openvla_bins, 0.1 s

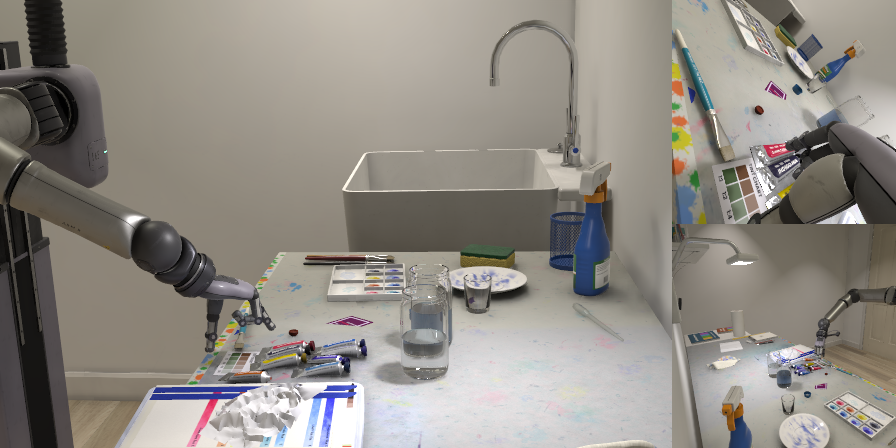R -140 164 1300, 15 93 33, 88 -28 39, 60, tips 13 -11 103, 13 88 104, 5 36 63, -8 34 56. Camera 1265, -4 -97 -24

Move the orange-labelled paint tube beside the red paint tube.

126 129 122 120 116 122 190 128 128 128 128 128 128 128 128 128 128 128 128
